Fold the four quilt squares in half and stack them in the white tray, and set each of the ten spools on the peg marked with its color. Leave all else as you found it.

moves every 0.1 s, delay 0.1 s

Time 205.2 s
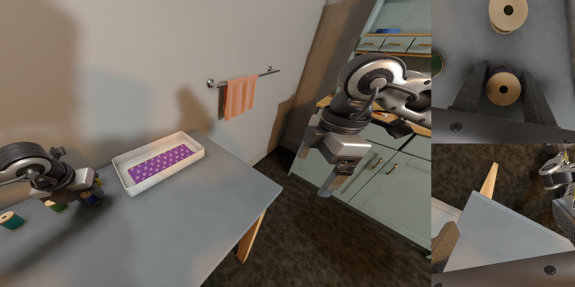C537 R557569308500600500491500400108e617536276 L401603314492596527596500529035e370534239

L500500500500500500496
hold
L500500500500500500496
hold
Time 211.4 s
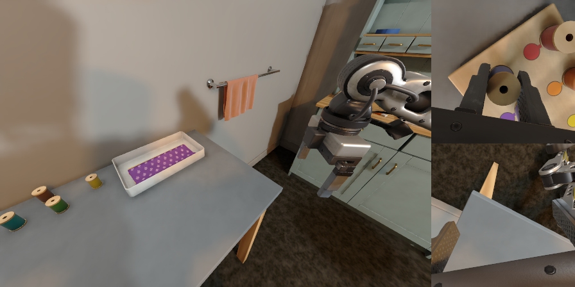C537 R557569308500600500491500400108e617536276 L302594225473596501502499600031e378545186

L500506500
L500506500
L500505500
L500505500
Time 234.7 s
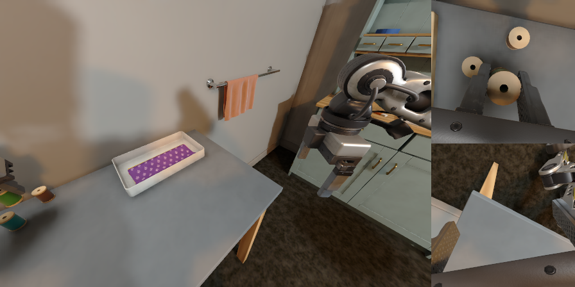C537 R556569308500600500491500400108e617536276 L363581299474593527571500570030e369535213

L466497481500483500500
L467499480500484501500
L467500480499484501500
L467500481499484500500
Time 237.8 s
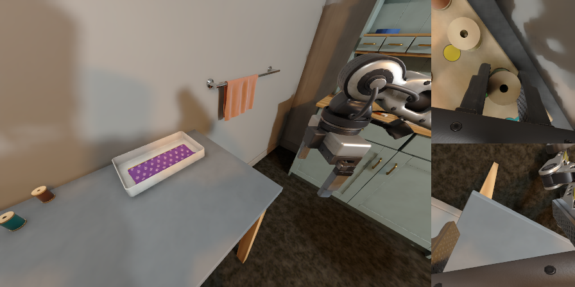C537 R556569308500600500491500400108e617536276 L320594274462592502505500600030e370534207

L500506500
L500506500
L500506500
L500505500
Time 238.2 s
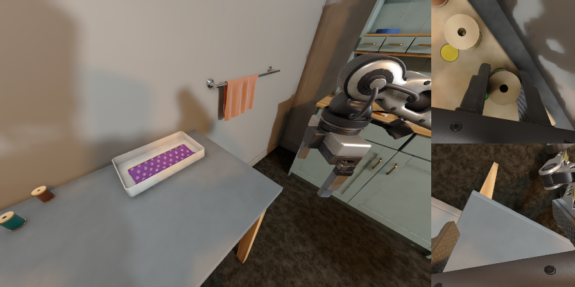C537 R557569308500600500491500400108e617536276 L320596274462592502505500600030e370534208

L501505500
L501504500
L500502500
hold
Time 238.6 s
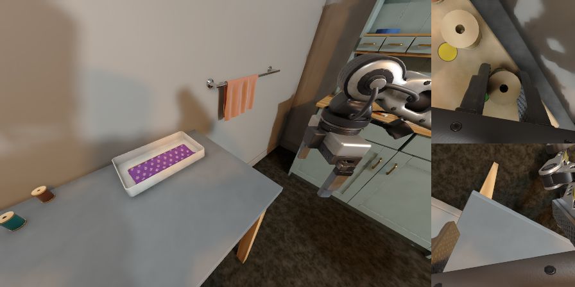C537 R557569308500600500491500400108e617536276 L320598274462592502505500600030e370534208

hold
L500500500500500500513
hold
hold
hold
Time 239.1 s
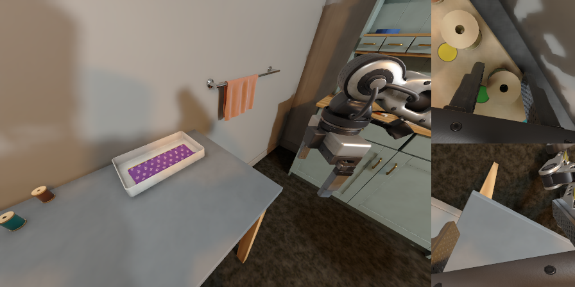C537 R557569308500600500491500400108e617536276 L320598274462592502505500600043e370534208

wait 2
L500499500
L500496500
L500492500
L500483500
L500475501
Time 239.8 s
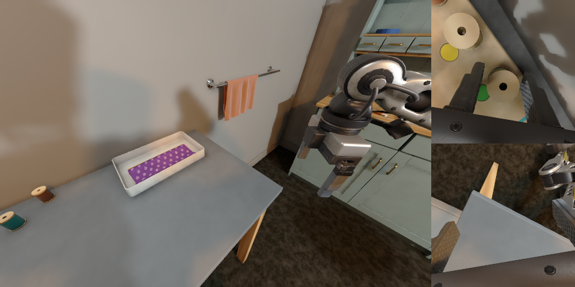C537 R557569308500600500491500400108e617536276 L320594274462592502505500600043e370534207

L505474503500503500500
L510479506500506500500
L508487505500505500500
hold
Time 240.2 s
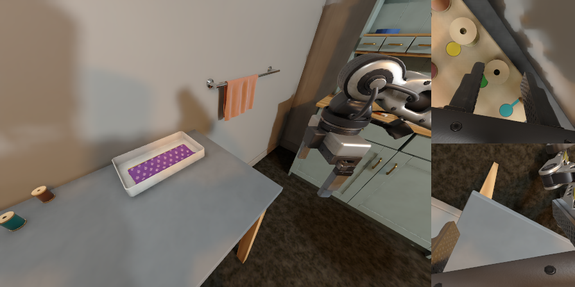C537 R556569308500600500491500400108e617536276 L323585276462592504511500599043e370533206

hold
hold
hold
L511499506500507500500
L522498513500513501500
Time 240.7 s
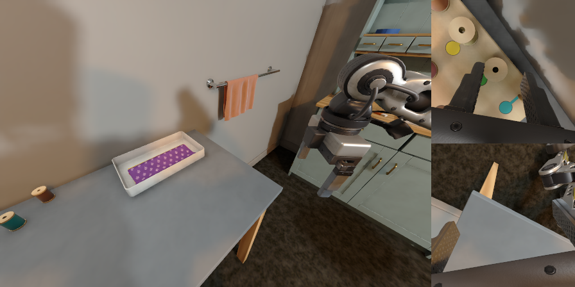C537 R557569308500600500491500400108e617536276 L325584277463593506516500599043e370533205

L526497515500515501500
L525498515500515501500
L525499515500515501500
L525499515501515500500
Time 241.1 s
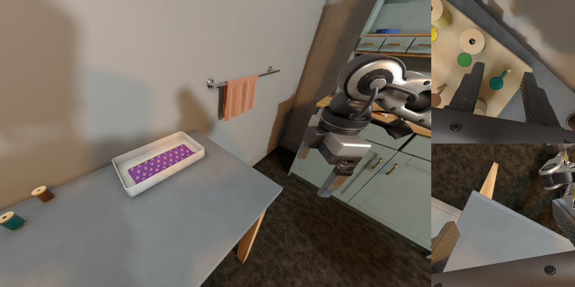C537 R557569308500600500491500400108e617536276 L336584283463592514538501593043e370533205

L526501515501515500500
L526503515501515501500
L526505516500516501500
L525505515500516500500
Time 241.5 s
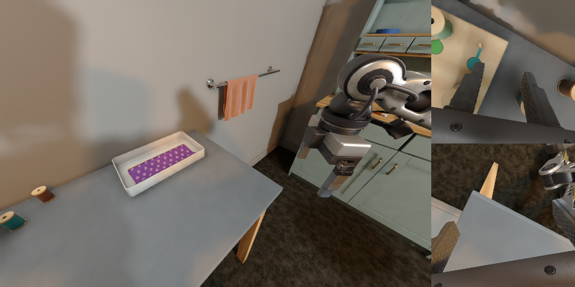C537 R556569308500600500491500400108e617536276 L349585291467591525561501579043e370533205

L526505515501515500500
L525506515501514500500
L519511511500511500500
L512515506500507500500
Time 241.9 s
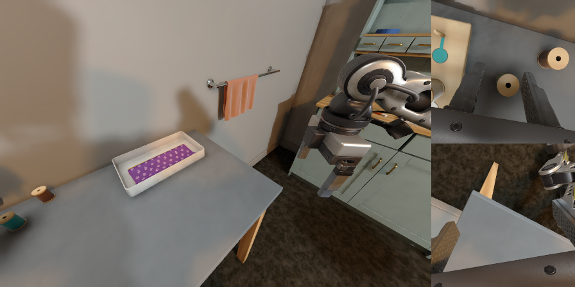C537 R556569308500600500491500400108e617536276 L358588296472591530574500568043e370533207

L506514503501504500500
L502510502
L500505500
hold
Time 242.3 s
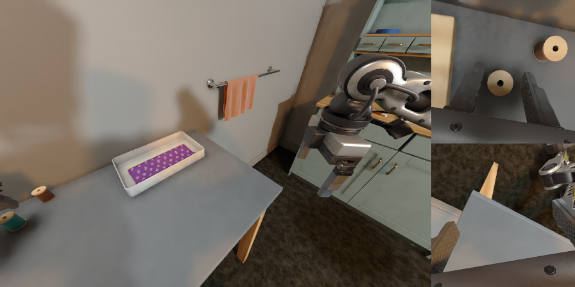C537 R556569308500600500491500400108e617536276 L360592297473591532576500565043e370533208

hold
hold
L500501500
L500502500
L500504500
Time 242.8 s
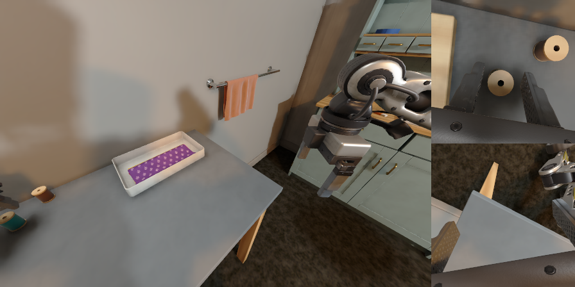C537 R557569308500600500491500400108e617536276 L359593297473591532576500565043e370533208

L500505500
L501506500
L501506500
L500505500
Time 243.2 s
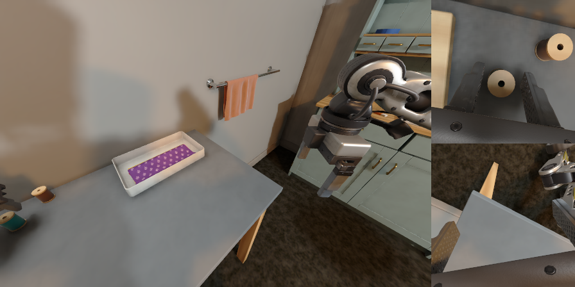C537 R557569308500600500491500400108e617536276 L360596297473591532576500565043e370533208

L500505500
L500506500
L500506499
L500506499
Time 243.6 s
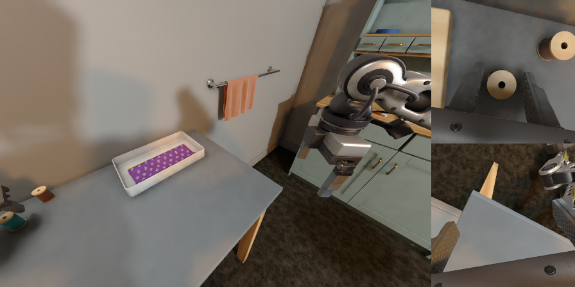C537 R557569308500600500491500400108e617536276 L360598297473591532576500565043e369533208

L500505500
L500505500500499501500
L500505500
L501506500500500500500
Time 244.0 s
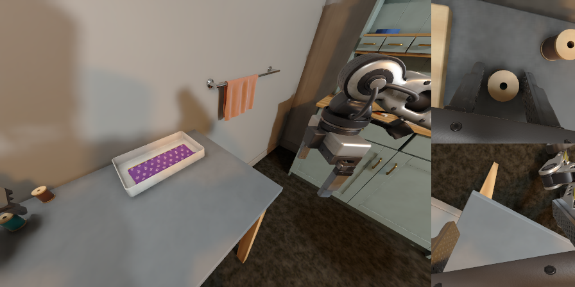C537 R557569308500600500491500400108e617536276 L360600297472590532575500566043e369534209

L500506500
L500505499
L500505499
L500504500
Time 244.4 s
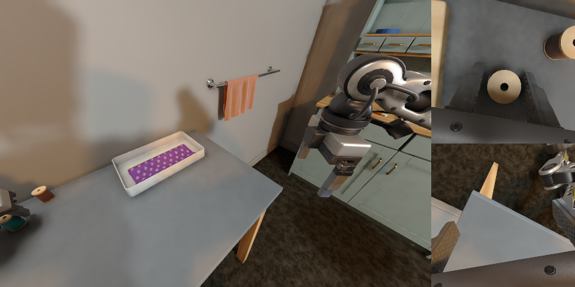C537 R556569308500600500491500400108e617536276 L360603296472591532576500566043e369534209

hold
hold
L501500500500500500496
hold
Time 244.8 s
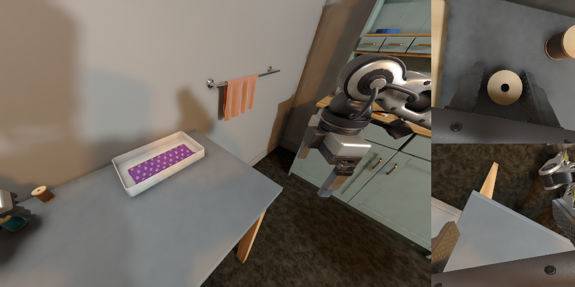C537 R557569308500600500491500400108e617536276 L360603296472591532576500566039e369534210

L500500500500500500496
hold
L500500500500500500496
hold
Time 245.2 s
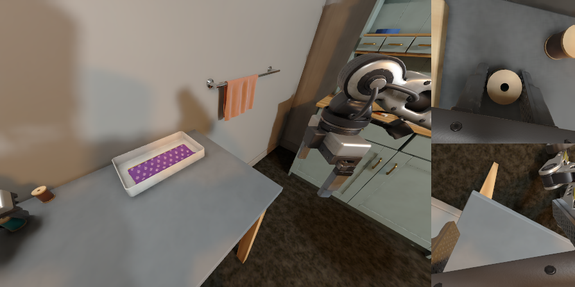C537 R557569308500600500491500400108e617536276 L360603296472591532576500566032e369534210

L500500500500500500496
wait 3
L500495500
L500489500
L500480500
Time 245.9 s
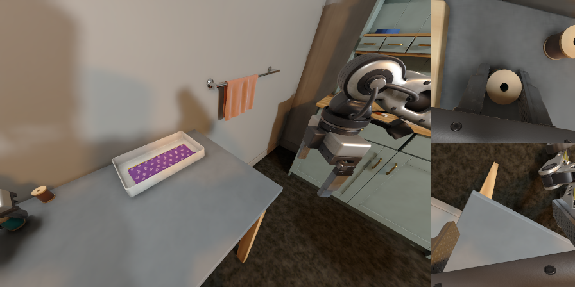C537 R557569308500600500491500400108e617536276 L360601296472591532576500566032e369534209

L500472500e500501495
L498466499e500502495
L495466498499498500500
L488477496500492500500
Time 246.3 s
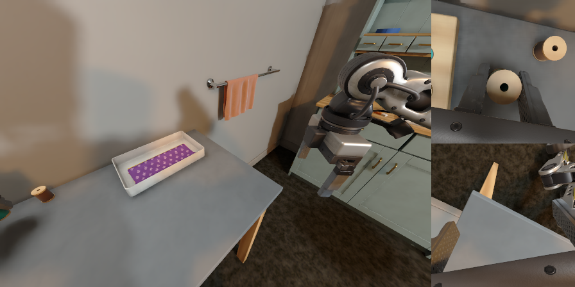C537 R556569308500600500491500400108e617536276 L359587296472591531575500566032e370533207

L481489494500486500500
L477495491500483500500
L476496491500483500500
L475497491500483500500
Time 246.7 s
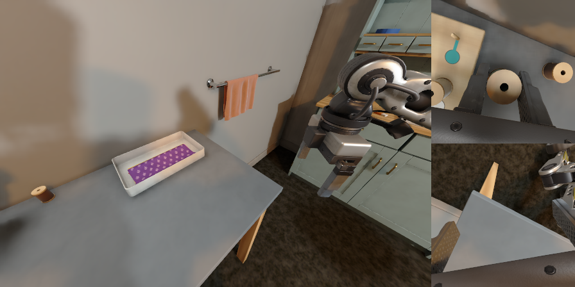C537 R556569308500600500491500400108e617536276 L348583292465591523555500584032e370533207

L475497491500483500500
L476497491500483501500
L476497491500484501500
L476497491500484500500
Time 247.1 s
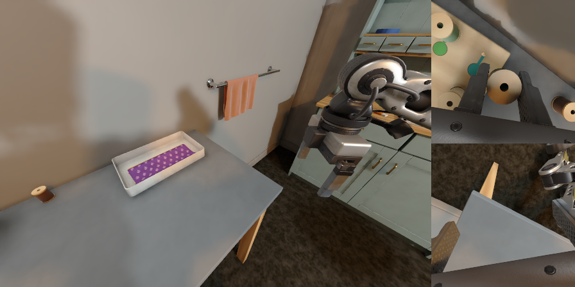C537 R556569308500600500491500400108e617536276 L337582288460591513532500595032e369533209

L478500491500484500500
L485508494500489500500
L492515496500494501500
L496516498
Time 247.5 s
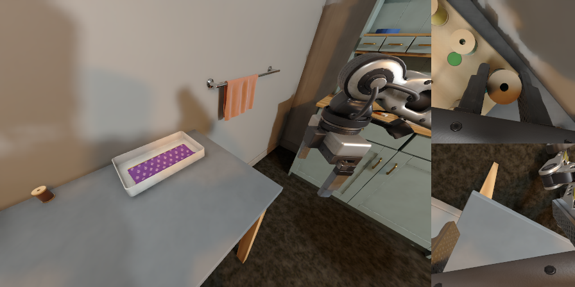C537 R557569308500600500491500400108e617536276 L332585286458590507518500598032e369534211

L499512500
L500506500
hold
hold
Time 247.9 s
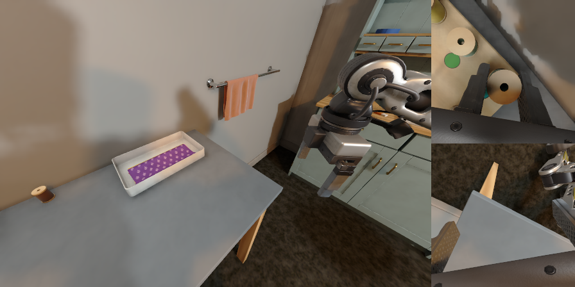C537 R557569308500600500491500400108e617536276 L332588286458590507518500598032e369534211

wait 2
L500501500
L499502500
L499504500
L500504500
L500504500
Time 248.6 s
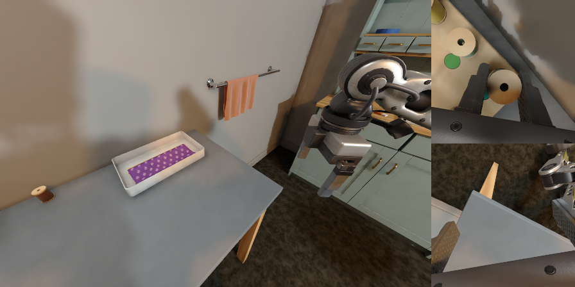C537 R557569308500600500491500400108e617536276 L331590286458590507518500598032e369534211

L500505500
L500506500
L500506500
L500506500
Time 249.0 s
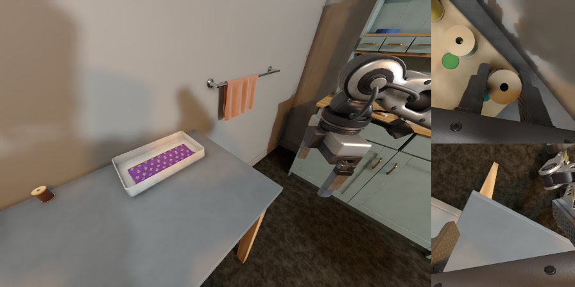C537 R556569308500600500491500400108e617536276 L331592286458590507518500598032e369534211

L500506500
L500505500
L501505500
L501505500
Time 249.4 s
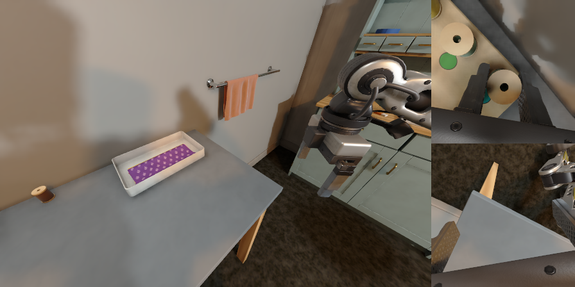C537 R556569308500600500491500400108e617536276 L331595285458590507517500598032e369534212

L500506500
L500506500
L500505500
L500503500
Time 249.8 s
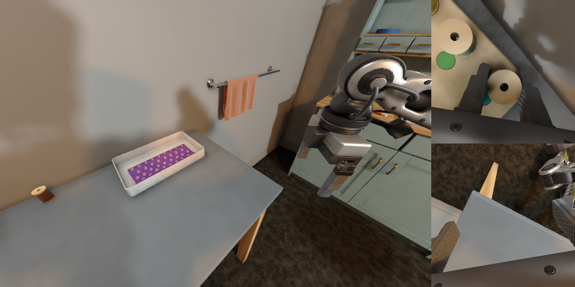C537 R557569308500600500491500400108e617536276 L331597285458590507518500598032e369534212

L500502500
hold
hold
L500500500500500499511
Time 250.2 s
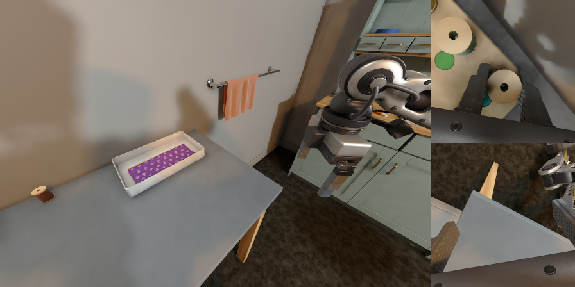C537 R557569308500600500491500400108e617536276 L331598285458590507518500598032e369534212

hold
hold
hold
hold
L500496500
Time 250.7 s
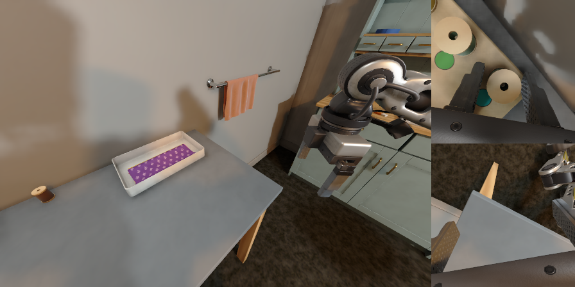C537 R557569308500600500491500400108e617536276 L331597285459591507518500598043e369534212

L500491500
L500483500
L501475501
L504474504500503501500
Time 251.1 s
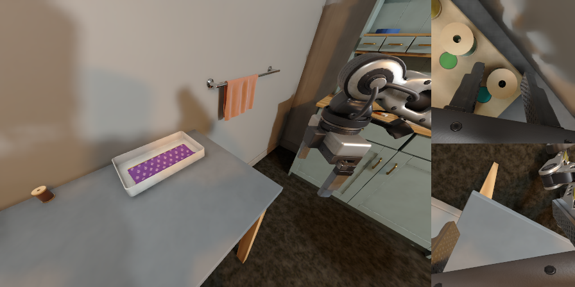C537 R557569308500600500491500400108e617536276 L332589286458591508518500598043e369534211

L507478508500506501500
L506487507500505500500
L503496504
hold
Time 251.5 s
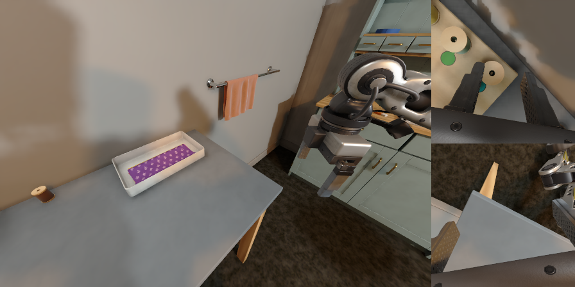C537 R556569308500600500491500400108e617536276 L334584288458590510524500597043e369534211

hold
L508499509500507500500
L517498518500513501500
L520498521500515501500
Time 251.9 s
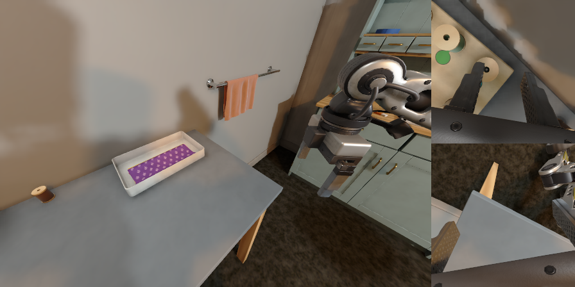C537 R557569308500600500491500400108e617536276 L337584292459590514533500594043e369534213

L520498521500515501500
L519498521501515500500
L519499522501516500500
L520501521501516501500
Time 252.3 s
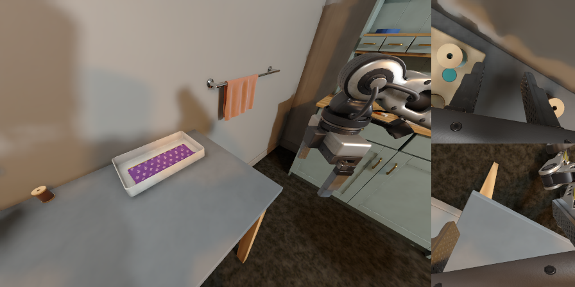C537 R556569308500600500491500400108e617536276 L347583303464590525557500582043e368535216

L520503521501515501500
L520505521501515501500
L520506520500515500500
L520506520500516500500
